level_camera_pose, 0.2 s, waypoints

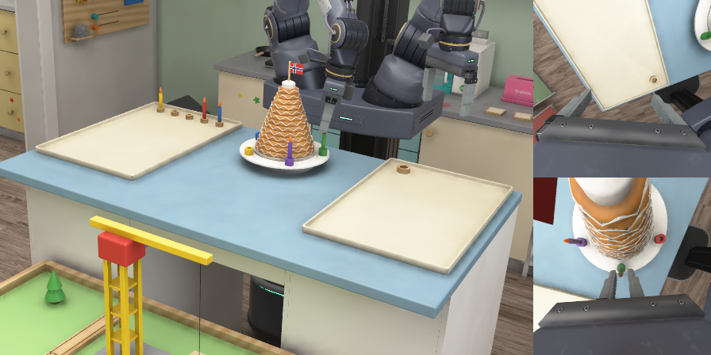R 166 597 1766, -17 99 3, 17 0 99, 20. L 410 487 1621, 0 100 0, -49 0 87, 110. Base. Camera 704, 2 39 92, 100 -5 0
R542649691483599503517500599020 L603622655500600500451500587110 B500500500

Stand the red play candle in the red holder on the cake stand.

R540642698483598502513500599020
